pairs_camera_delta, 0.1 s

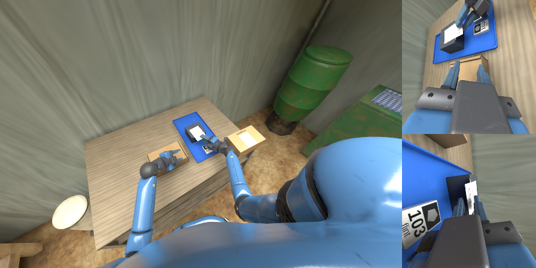R 13 27 930, -72 -37 59, -18 -72 -67, 24. L -131 122 779, 42 -16 89, 25 97 6, 43. Base. Head -17 52. Camera 1631, 0 -62 -79

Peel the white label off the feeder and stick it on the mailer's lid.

R: position x=+0 y=+0 z=+0 grip=-24 | L: position x=+0 y=+0 z=+0 rotation rx=+0.1 ry=+0.0 rz=+0.0 | base forward=+0 left=+0 turn_left=+0.0
